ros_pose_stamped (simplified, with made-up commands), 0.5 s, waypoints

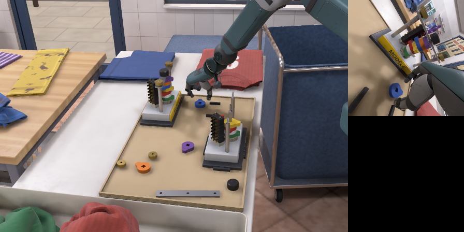R 224 -645 52, -26 -19 -95, 62 -79 -1, 31, tips 15 15 124, 15 79 126, 6 44 74. Base. Camera 932 547 805, -38 -77 -52, -88 48 -5
pose: {position: {x: 0.2236, y: -0.6451, z: 0.0521}, orientation: {x: 0.932, y: 0.322, z: -0.157, w: 0.050}}
gripper: {position: 0.0314}
thumb: {thumb_x: 0.0150, thumb_y: 0.0148, thumb_z: 0.1245}
index: {index_x: 0.0148, index_y: 0.0789, index_z: 0.1257}
middle: {middle_x: 0.0063, middle_y: 0.0437, middle_z: 0.0738}
base: {forward: 0.0000, left: 0.0000, turn_left: 0.000}

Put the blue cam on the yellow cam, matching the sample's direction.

pose: {position: {x: 0.2235, y: -0.6510, z: 0.0207}, orientation: {x: 0.928, y: 0.329, z: -0.164, w: 0.056}}
gripper: {position: 0.0316}
thumb: {thumb_x: 0.0148, thumb_y: 0.0150, thumb_z: 0.1245}
index: {index_x: 0.0148, index_y: 0.0787, index_z: 0.1257}
middle: {middle_x: 0.0063, middle_y: 0.0438, middle_z: 0.0736}
base: {forward: 0.0001, left: 0.0000, turn_left: 0.000}
